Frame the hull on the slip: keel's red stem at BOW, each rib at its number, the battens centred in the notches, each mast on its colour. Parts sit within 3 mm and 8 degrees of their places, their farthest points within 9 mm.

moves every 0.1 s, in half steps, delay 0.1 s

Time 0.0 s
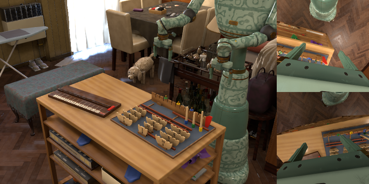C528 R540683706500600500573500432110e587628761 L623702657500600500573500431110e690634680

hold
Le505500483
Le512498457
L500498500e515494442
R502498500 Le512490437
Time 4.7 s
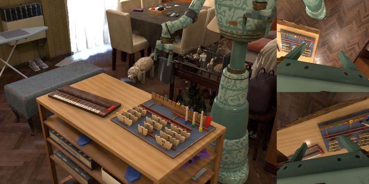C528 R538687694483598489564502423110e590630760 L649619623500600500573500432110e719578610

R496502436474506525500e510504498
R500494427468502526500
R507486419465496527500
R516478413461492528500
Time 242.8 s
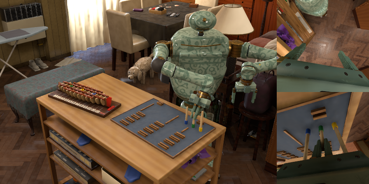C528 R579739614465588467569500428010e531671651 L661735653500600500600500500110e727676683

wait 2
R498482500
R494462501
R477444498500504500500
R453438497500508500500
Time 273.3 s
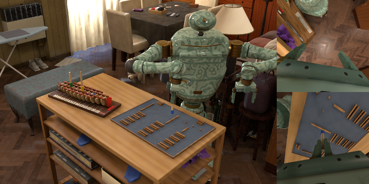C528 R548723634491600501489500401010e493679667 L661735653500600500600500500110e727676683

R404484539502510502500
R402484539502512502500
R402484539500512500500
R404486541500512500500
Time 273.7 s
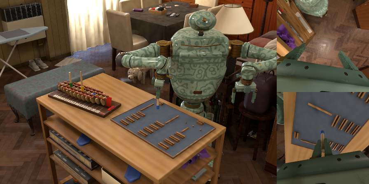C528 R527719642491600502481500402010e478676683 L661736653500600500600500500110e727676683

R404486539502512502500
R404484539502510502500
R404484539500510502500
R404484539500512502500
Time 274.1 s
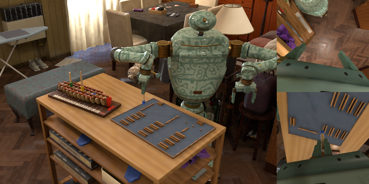C528 R506716651491600503473500404010e468674703 L661736653500600500600500500110e727676683

R404484539500512500500
R404486539500510500500
R404484539500510502500
R406484539500512502500
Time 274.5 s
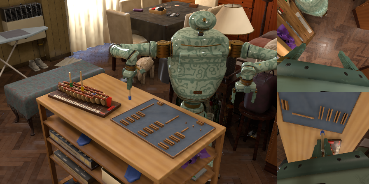C528 R485713659492600503465500406010e464674722 L661735653500600500600500500110e727676683

R403484537502512502500
R403486537502512502500
R404486539500512502500
R404484539500510502500
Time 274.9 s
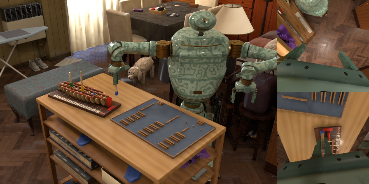C528 R464709668492600505456501410010e464673734 L661735653500600500600500500110e727676683

R404484539500510502500e505482534
R405484537500512502500e505476526
R405484537500512502500e505474515
R413490533500510502500
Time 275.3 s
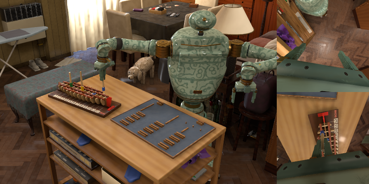C528 R443706677492600505449501414010e465670741 L661736653500600500600500500110e727676683

R426496529500508502500
R452510517
R479522508500502500500
R494518501
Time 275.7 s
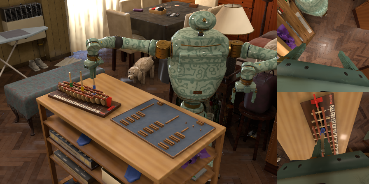C528 R430707682492600506445501417010e465667742 L661735653500600500600500500110e727677683

hold
hold
hold
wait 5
R500508500498500502500
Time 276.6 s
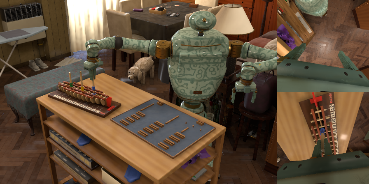C528 R429708682493600506444501417010e465668742 L661735653500600500600500500110e727677683

R500516502
R500516502
R500512500
R500508500
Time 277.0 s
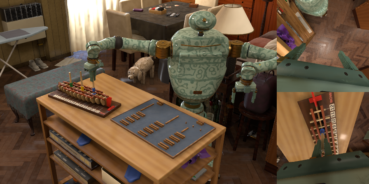C528 R429711682491599505445500417010e465668744 L661735653500600500600500500110e727677683

hold
hold
R500508502
R500516502
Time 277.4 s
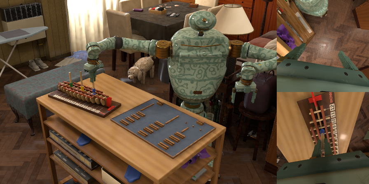C528 R429712682491599505444500417010e465669744 L661735653500600500600500500110e727677683

R500520500
R500520500
R500514500
hold
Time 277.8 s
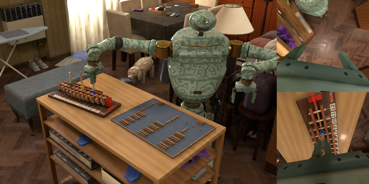C528 R429715682491599505444500417010e465669744 L661735653500600500600500500110e727677683

hold
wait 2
R500504500502500500521
R500500500
hold
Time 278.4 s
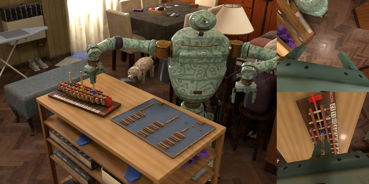C528 R430715682491599506444500417010e465669744 L661736653500600500600500500110e727677683

hold
hold
hold
R498486500
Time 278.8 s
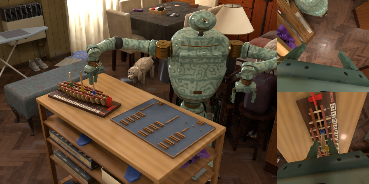C528 R430715682491599506444500417031e465669744 L661735653500600500600500500110e727677683

R500468502500500500503e500500498
R505450503
R509436504500500500508
R531434510500500500500e507468513
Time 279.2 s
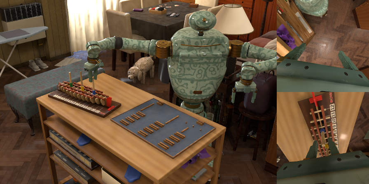C528 R430709682491599506444500417034e465668743 L661735653500600500600500500110e727676683

R553440520500500500509e512460530
R571448529e517462544
R577460530500500500506e519466545
R570476527e518476541
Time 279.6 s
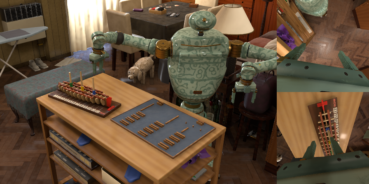C528 R440696686491599506444500417048e468661749 L661735653500600500600500500110e727676683

R559490523
R536508516
R516520507
R504516501
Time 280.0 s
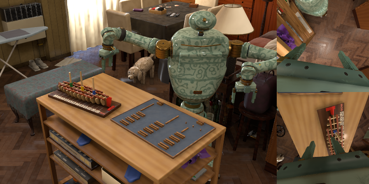C528 R452693691490599506445499417054e471658756 L661735653500600500600500500110e727676683

hold
hold
hold
hold
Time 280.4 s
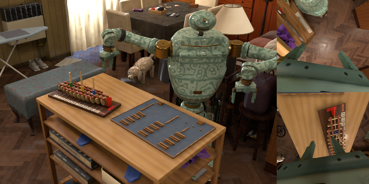C528 R453695691491599506444500417054e470659756 L661735653500600500600500500110e727676683

hold
hold
hold
hold
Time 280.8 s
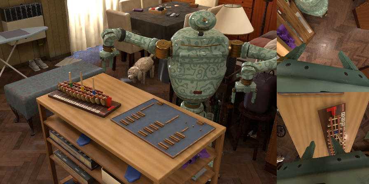C528 R453695691491599506444500417054e470659756 L661735653500600500600500500110e727676683

hold
hold
hold
hold
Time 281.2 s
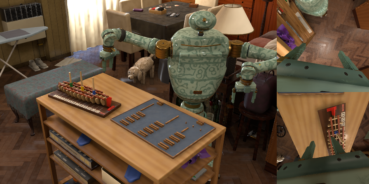C528 R453695691491599506444500417054e470659756 L661735653500600500600500500110e727676683

done
